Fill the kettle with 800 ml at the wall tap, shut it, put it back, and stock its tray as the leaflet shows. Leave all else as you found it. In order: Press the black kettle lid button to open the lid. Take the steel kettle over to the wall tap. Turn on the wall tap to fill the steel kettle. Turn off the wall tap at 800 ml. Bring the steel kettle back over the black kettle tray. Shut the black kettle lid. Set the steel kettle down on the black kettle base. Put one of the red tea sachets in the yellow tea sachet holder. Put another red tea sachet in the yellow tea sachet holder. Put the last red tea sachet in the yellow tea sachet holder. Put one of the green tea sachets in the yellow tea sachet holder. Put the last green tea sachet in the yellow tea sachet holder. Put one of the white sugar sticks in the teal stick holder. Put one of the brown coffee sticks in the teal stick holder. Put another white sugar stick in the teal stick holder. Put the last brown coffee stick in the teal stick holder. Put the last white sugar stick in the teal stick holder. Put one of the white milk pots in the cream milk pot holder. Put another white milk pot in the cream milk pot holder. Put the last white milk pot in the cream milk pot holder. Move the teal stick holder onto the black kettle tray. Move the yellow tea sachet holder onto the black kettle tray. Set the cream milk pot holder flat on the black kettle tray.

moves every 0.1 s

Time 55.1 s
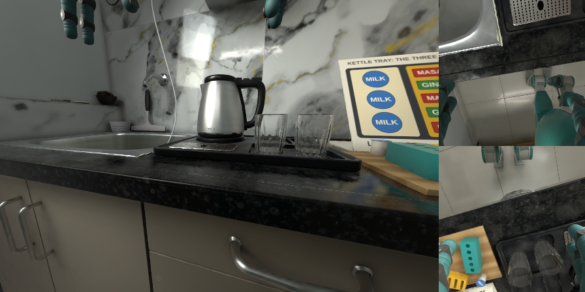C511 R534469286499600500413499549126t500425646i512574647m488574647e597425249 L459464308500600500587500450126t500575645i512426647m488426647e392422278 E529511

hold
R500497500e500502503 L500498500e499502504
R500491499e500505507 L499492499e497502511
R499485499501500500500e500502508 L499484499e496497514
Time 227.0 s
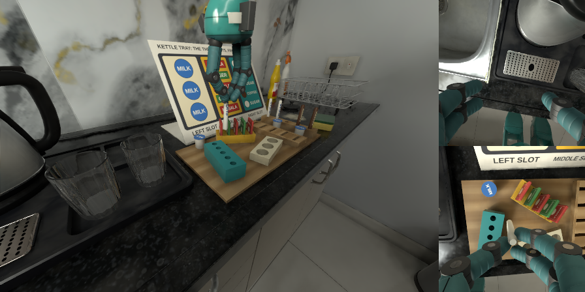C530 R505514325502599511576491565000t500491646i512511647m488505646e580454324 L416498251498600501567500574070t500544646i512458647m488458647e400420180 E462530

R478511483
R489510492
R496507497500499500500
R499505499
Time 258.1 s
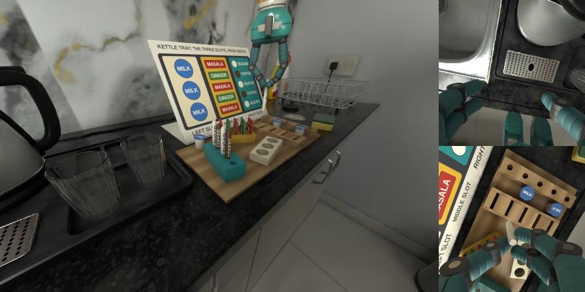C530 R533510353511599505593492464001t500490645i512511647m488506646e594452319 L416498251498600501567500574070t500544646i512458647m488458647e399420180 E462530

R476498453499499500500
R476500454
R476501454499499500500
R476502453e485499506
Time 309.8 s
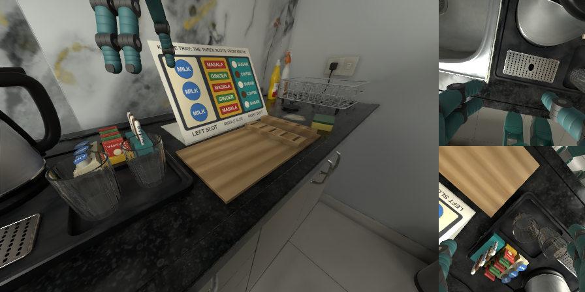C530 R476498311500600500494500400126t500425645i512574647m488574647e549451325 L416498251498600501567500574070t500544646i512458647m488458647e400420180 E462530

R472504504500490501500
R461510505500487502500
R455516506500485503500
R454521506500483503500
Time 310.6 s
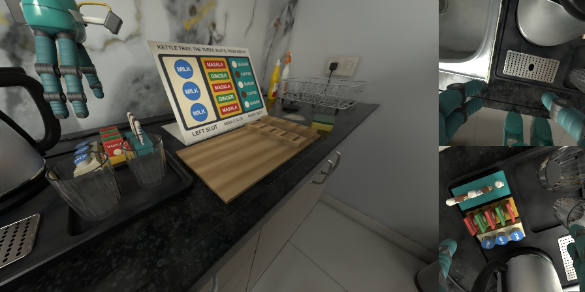C530 R439515316494600496542499409126t500425645i512574647m488574647e519461316 L416498251498600501567500574070t500544646i512458647m488458647e400420180 E462530

R463536506499483503500
R470540504499485503500
R478543503500487503500
R488535502500492502500
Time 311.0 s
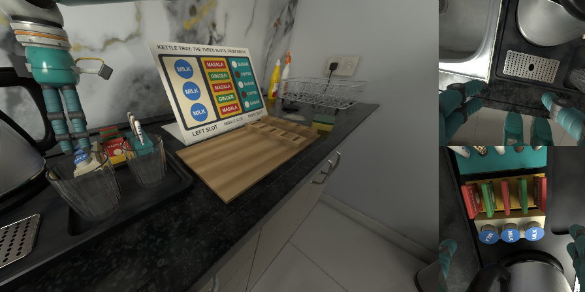C530 R428530317493600493559499419126t500425645i512574647m488574647e505470306 L416498251498600501567500574070t500544646i512458647m488458647e400420180 E462530

R496523501500497501500
R499513501501499501500
R500508500
hold
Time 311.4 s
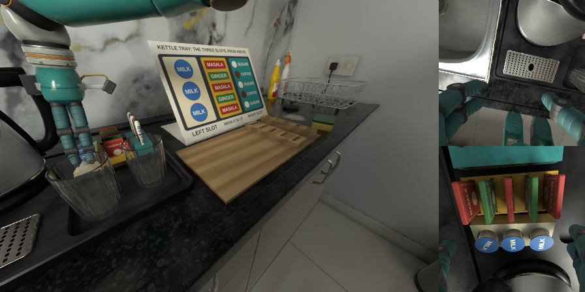C530 R427538318492599494562500421126t500425645i512574647m488574647e504474304 L416498251498600501567500574070t500544646i512458647m488458647e400420180 E462530

hold
hold
R500507500t500509500i500491499m500492500
R501514500t500513500i500488499m500488500
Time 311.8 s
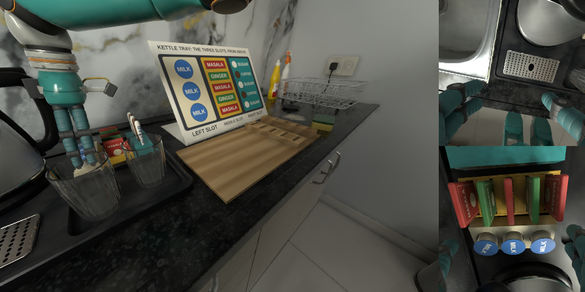C530 R427540318492599494562500421120t500431646i512568648m488569647e504474304 L416498251498600501567500574070t500544646i512458647m488458647e400420180 E462530

R501515499t500511500i500490499m500489500
R500511500t500503501i500501500m500501500
R500507500t500503501i500497501m500497501
Rt500510502i500491502m500492502
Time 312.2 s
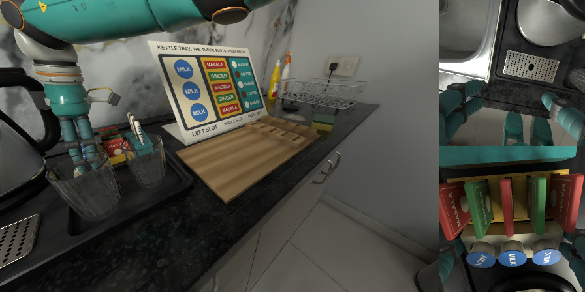C530 R427544318491599494562501421110t500437646i512564647m488564647e504477304 L416498251498600501567500574070t500544646i512458647m488458647e400420180 E462530

R500502500t500515502i500487502m500487502
Rt500514502
Rt500515501i500488501m500488501
hold
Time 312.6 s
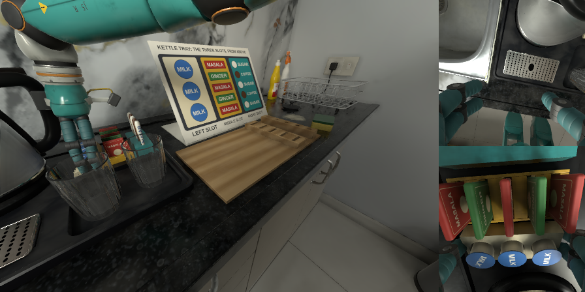C530 R427544318491599494562501421104t500439646i512561647m488561648e504477303 L416498251498600501567500574070t500544646i512458647m488458647e400420180 E462530

Rt500515501m500487501
R500501500499500500500
R500500500498500502500
R500499501496500504500
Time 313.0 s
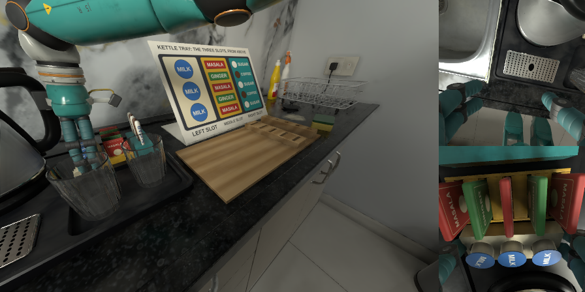C530 R427544318490599493562500421104t500439646i512561647m488561647e505477304 L416498251498600501567500574070t500544646i512458647m488458647e400420180 E462530

R501500501495500505500
R501500501495500506500
R501501501496500505500
R500501500497500503500
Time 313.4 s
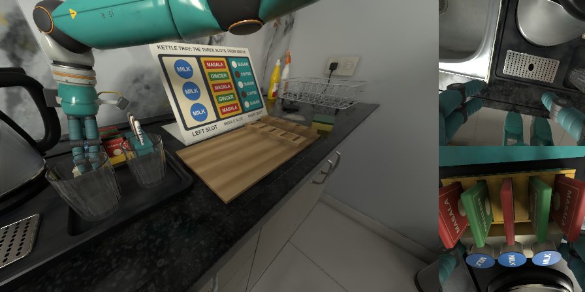C530 R427544318482597486562500421104t500439646i512561647m488561647e510479308 L416498251498600501567500574070t500544646i512458647m488458647e400420180 E462530

R500502500498500502500
hold
hold
R500501500499500500500
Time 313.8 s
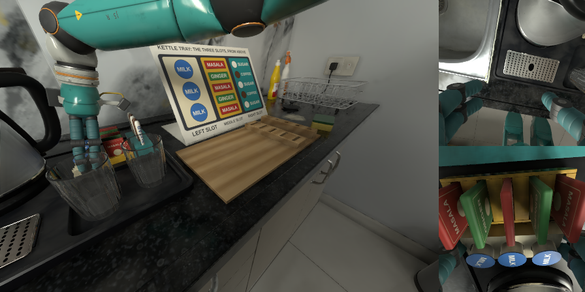C530 R427544318480597485562500421104t500439646i512561647m488561647e511480309 L416498251498600501567500574070t500544646i512458647m488458647e400420180 E462530

R499500500499500501500
R499500499499500501500
R499500499498500501500
hold
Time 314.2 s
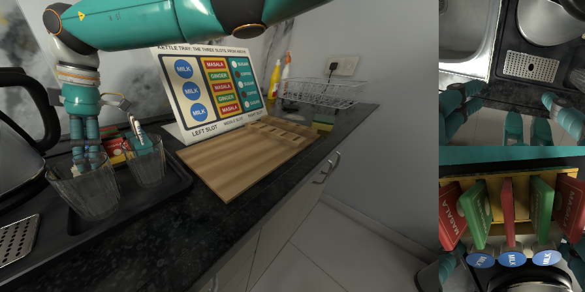C530 R427544318479596483562499421104t500439646i512561647m488561647e511480309 L416498251498600501567500574070t500544646i512458647m488458647e400420180 E462530

R499501499
R499501499500500501500
hold
hold
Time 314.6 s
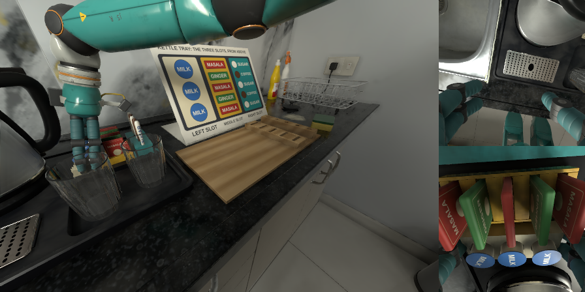C530 R427544318479596483562500422104t500439646i512561647m488561647e511480309 L416498251498600501567500574070t500544646i512458647m488458647e400420180 E462530

Rt500512501i500491501m500491501
Rt500504501i500497501m500497501
Rt500499500i500501500m500501500
Rt500498500i500502500m500502500
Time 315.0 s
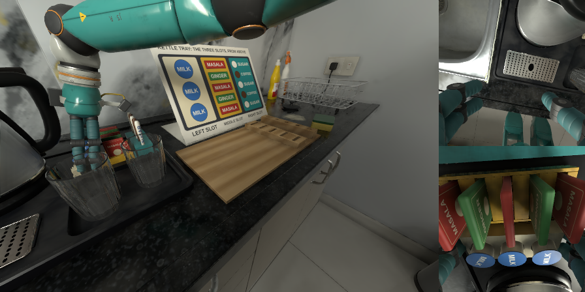C530 R427544317479596482562499422107t500438646i512562647m488562647e511480309 L416498251498600501567500574070t500544646i512458647m488458647e400420180 E462530

Rt500497500i500503500m500503500
Rt500496500i500504500m500504500
Rt500487499i500511500m500509500
R500501501t500486499i500509500m500508500
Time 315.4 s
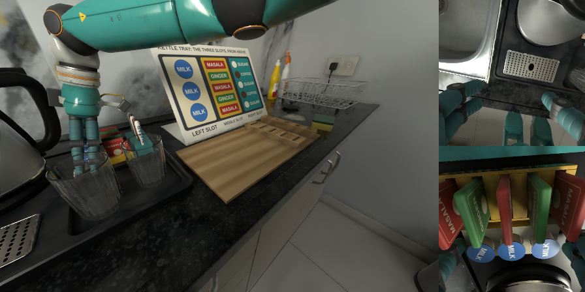C530 R427544317478596483562500421117t500436648i512571647m488570647e511480309 L416498251498600501567500574070t500544646i512458647m488458647e400420180 E462530

Rt500485497m500506500
Rt500484495
Rt500484494
Rt500484493
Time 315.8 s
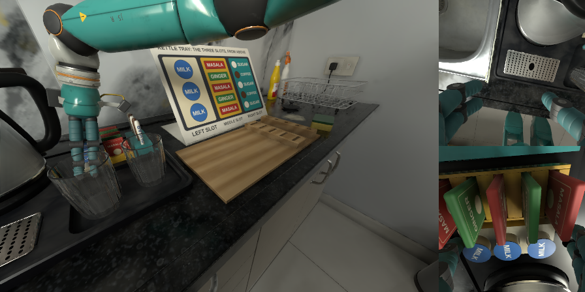C530 R427544317478596483562500421124t500432649i512574647m488574647e512481310 L416498251498600501567500574070t500544646i512458647m488458647e399420180 E462530

R498499504t500484493
R499486504500501499500t500484493
R501469504501503499500t500484493
R511456500502507498500t500494497
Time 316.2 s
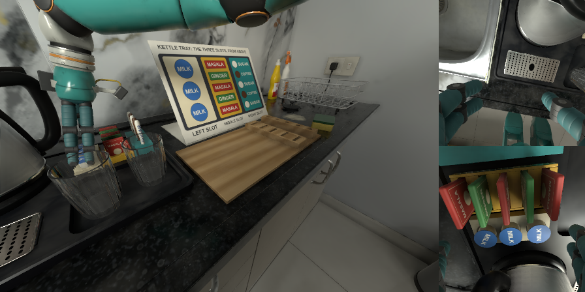C530 R428535317479596485559500419126t500418642i512574647m488574647e513477311 L416498251498600501567500574070t500544646i512458647m488458647e400420180 E462530

R521454496502512496500t500505502
R530455496503515495500t500507503
R536459495503516494500
R540464494502517493500
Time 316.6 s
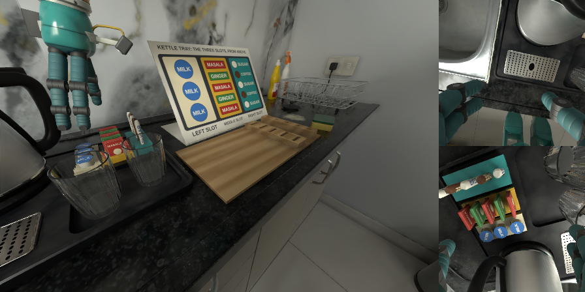C530 R439518316482598493542501409126t500424645i512574647m488574647e524465319 L416498251499600501567500574070t500544646i512458647m488458647e400420180 E462530

R543467494501518493500t500501501
R545470494501518493500
R546472494501517493500
R547475494500516493500
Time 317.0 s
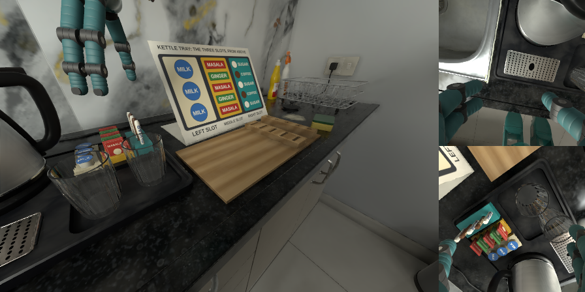C530 R462502313492600500513501401126t500425646i512574647m488574647e538455323 L416498251499600501567500574070t500544646i512458647m488458647e400420180 E462530

R546479494500516493500
R536488495500513494500
R524495497499510495500
R513499499499506497500
